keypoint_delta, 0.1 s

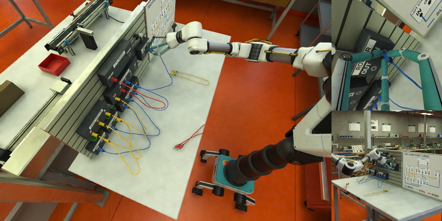R -75 679 802, -76 59 28, 56 81 -21, 12, tips 0 -17 201, 10 1 196, -11 0 196. Base. Camera 899, 2 87 49, 100 -2 0

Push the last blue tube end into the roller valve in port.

R518539493476421512461439517t500498500i501501500m498502500 B500500500
